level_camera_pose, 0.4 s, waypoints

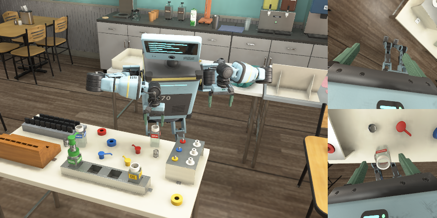R -33 877 1399, 0 100 -1, -99 0 10, 80. L 343 797 1490, 0 100 0, -99 0 -12, 110. Base. Camera 1049, 1 49 87, 100 -3 0
R492719600500600499401500510080 L586699623500600500401500488110 B500500500

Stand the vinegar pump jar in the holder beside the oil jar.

R494724607500600500401500510080 L586699623500600500401500487110
